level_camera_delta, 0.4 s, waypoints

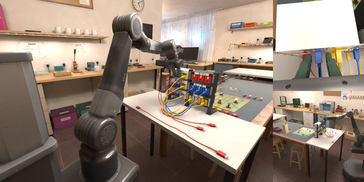R 298 174 935, 40 87 29, 60 0 -80, 31. Base. Camera 399, 0 30 95, 100 0 0

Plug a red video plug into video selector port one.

R489474463501513499500 B500500500
